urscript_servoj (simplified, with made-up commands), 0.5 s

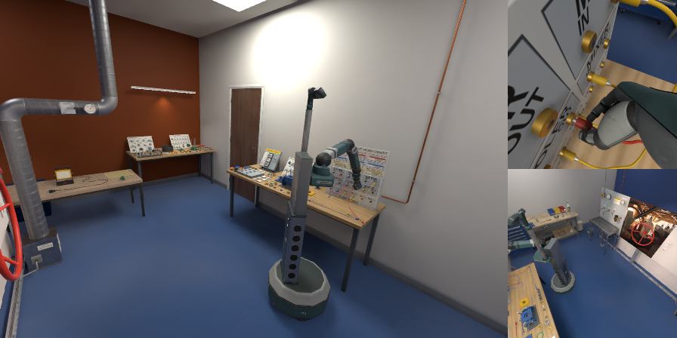R joints -39 66 77 17 100, 556 447 966, -9 70 -71, 55 -56 -61, 6, tips 15 33 124, 15 63 126, 7 45 63. Torso joints 855. Base. Camera -441 -1618 1711, -2 96 -28, 100 4 5
servoj([-0.6876, 1.1544, 1.3468, 0.2900, 1.7517])
rq_move(238)
set_thumb([0.015, 0.033, 0.124])
set_index([0.015, 0.063, 0.126])
set_middle([0.007, 0.045, 0.063])
set_torso([0.855])
set_base([0.000, 0.000, 0.0000])

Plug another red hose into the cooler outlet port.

servoj([-0.6834, 1.1273, 1.4264, 0.2363, 1.7395])
rq_move(232)
set_thumb([0.015, 0.030, 0.124])
set_index([0.015, 0.063, 0.125])
set_middle([0.007, 0.043, 0.069])
